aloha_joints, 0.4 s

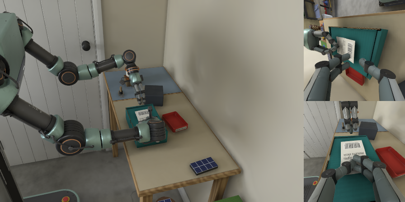R joints 34 0 55 61 -84 -2, 615 -36 93, 11 87 -49, 99 -8 7, 0, tips 0 -4 144, 12 5 146, -12 4 145. L joints 35 0 70 40 -96 -79, 617 93 122, 10 -64 -76, -2 77 -64, 20, tips 0 20 145, 12 -18 146, -12 -18 146. Torso joints 762. Base. Camera 335 -926 836, 26 79 -56, 96 -29 4
[0.617, 0.008, 1.225, 0.701, -1.679, -1.385, 0.16, 0.000, 0.020, 0.145, 0.012, -0.018, 0.146, -0.012, -0.018, 0.146, 0.595, 0.005, 0.963, 1.066, -1.459, -0.035, 0.00, 0.000, -0.004, 0.144, 0.012, 0.005, 0.146, -0.012, 0.004, 0.145, 0.762, 0.000, 0.000, 0.000]

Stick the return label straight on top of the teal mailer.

[0.623, 0.006, 1.216, 0.698, -1.678, -1.385, 0.16, 0.000, 0.019, 0.145, 0.012, -0.017, 0.146, -0.012, -0.018, 0.146, 0.597, 0.008, 0.935, 1.054, -1.454, -0.042, 0.00, 0.000, -0.003, 0.144, 0.012, 0.005, 0.146, -0.012, 0.006, 0.146, 0.761, 0.000, 0.000, 0.000]
